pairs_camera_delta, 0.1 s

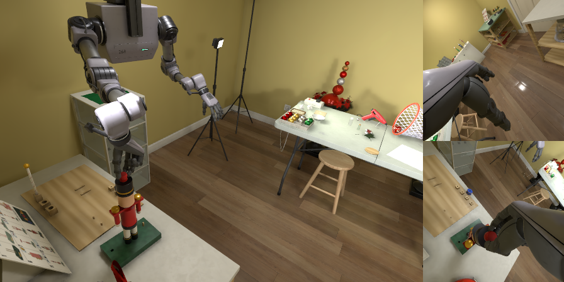R -292 106 837, -18 96 20, 30 -14 94, 23, tips 15 26 125, 22 63 126, 5 64 126, -11 40 66, -27 38 59. L -8 -148 1529, 8 85 52, -64 -36 68, 96, tips 15 12 123, 26 -105 124, 5 -106 125, -16 -106 122, -40 -102 103. Base. Camera 898, 7 -85 -51

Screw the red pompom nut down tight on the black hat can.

R: position x=+0 y=+0 z=+0 grip=-17 thumb thumb_x=+2 thumb_y=+23 thumb_z=-7 index index_x=-1 index_y=-8 index_z=-4 middle middle_x=+0 middle_y=-10 middle_z=-5 ring ring_x=+0 ring_y=+0 ring_z=-3 little little_x=+0 little_y=+0 little_z=-3 | base forward=+0 left=+0 turn_left=+0.0
